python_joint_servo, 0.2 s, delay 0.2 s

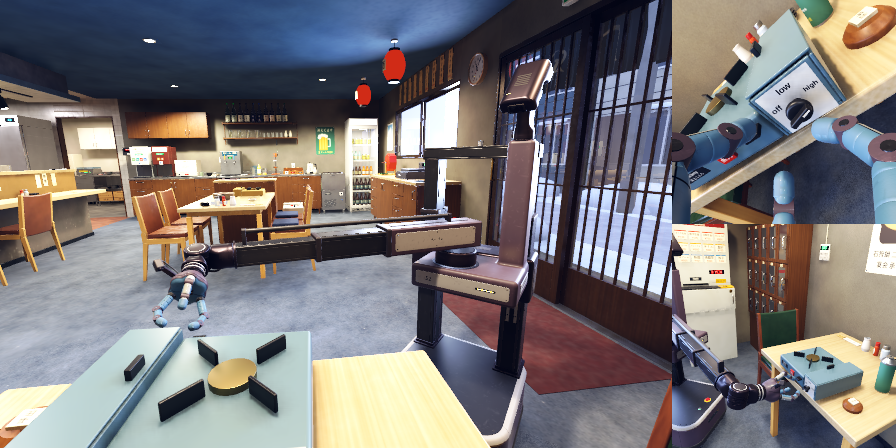R joints 35 213 217 76 -86 72, 912 -317 72, 61 75 -24, 10 -38 -92, 50, tips 0 -33 146, 29 17 146, -29 17 146. Torso joints 371. Camera 1202 344 398, -77 -60 -20, -61 79 -2
arm.servo_j([0.615, 0.213, 0.217, 1.327, -1.502, 1.260])
arm.gripper.move(0.050)
arm.move_thumb(0.000, -0.033, 0.146)
arm.move_index(0.029, 0.017, 0.146)
arm.move_middle(-0.029, 0.017, 0.146)
torso.move(0.371)

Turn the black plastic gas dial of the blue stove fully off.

arm.servo_j([0.565, 0.232, 0.236, 1.246, -1.534, 1.951])
arm.gripper.move(0.046)
arm.move_thumb(0.000, -0.031, 0.146)
arm.move_index(0.027, 0.015, 0.146)
arm.move_middle(-0.027, 0.015, 0.146)
